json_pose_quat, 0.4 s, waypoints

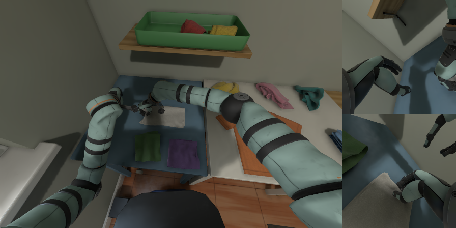R 563 107 751, 1 0 -100, 11 99 0, 0, tips 13 36 102, 18 48 104, 3 50 104. L 559 202 872, 36 9 -93, -89 -25 -37, 44, tips 12 -11 105, 18 -68 105, 3 -68 106. Base. Head -3 41. Camera 196 -4 1265, 58 -4 -82, -5 -100 1
{"right": {"position": [0.563, 0.107, 0.751], "rotation": [0.007, 0.058, 0.998, -0.001], "gripper": 0.000, "thumb": [0.013, 0.036, 0.102], "index": [0.018, 0.048, 0.104], "middle": [0.003, 0.050, 0.104]}, "left": {"position": [0.559, 0.202, 0.872], "rotation": [0.149, -0.781, 0.595, -0.118], "gripper": 0.044, "thumb": [0.012, -0.011, 0.105], "index": [0.018, -0.068, 0.105], "middle": [0.003, -0.068, 0.106]}, "base": [0.000, 0.000, 0.000], "head": [-0.049, 0.719]}

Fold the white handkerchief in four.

{"right": {"position": [0.562, 0.107, 0.752], "rotation": [0.007, 0.060, 0.998, 0.000], "thumb": [0.015, 0.050, 0.096], "index": [0.017, 0.038, 0.100], "middle": [0.003, 0.044, 0.102]}, "left": {"position": [0.560, 0.202, 0.871], "thumb": [0.012, -0.012, 0.105]}}
